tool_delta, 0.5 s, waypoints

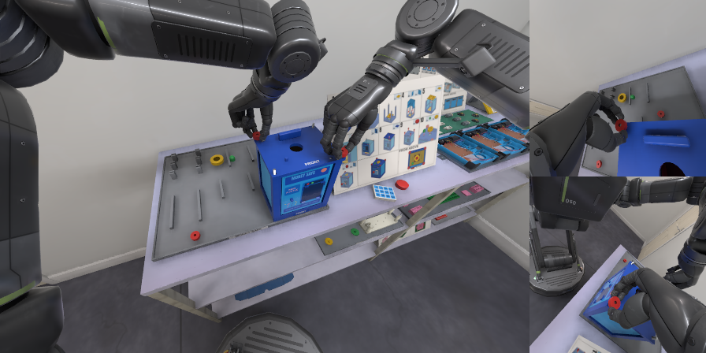R 160 247 306, 2 100 0, -91 2 -42, 18, tips 15 29 124, 24 62 125, 6 63 125, -10 40 65, -21 39 59. L -27 250 381, 2 100 0, 70 -1 -71, 19, tips 16 -30 124, 24 -64 125, 6 -63 125, -10 -40 65, -21 -39 59. Base. Head 12 38. Camera 471, -2 73 68, 100 3 0

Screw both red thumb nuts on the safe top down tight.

R501500500500500620482t504535484i497482492m499483492r500500495l501500495 L500500499499500619482t503466485i498519493m499515493r500500495l501499495 B500500500
